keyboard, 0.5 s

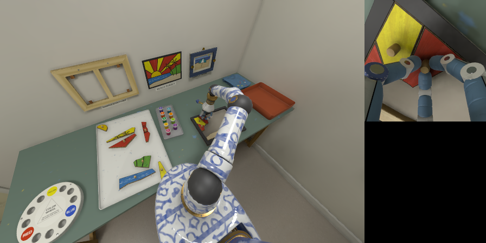R 175 756 656, -14 99 -8, 85 16 50, 13, tips 0 -15 147, 13 7 146, -12 7 147. Base. Head -29 51. Camera 800, 0 78 63, 100 0 0

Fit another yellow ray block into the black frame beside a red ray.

> a6 r47 s8 q1 z27 thumb 0 -13 0 index 11 6 0 middle -11 7 0
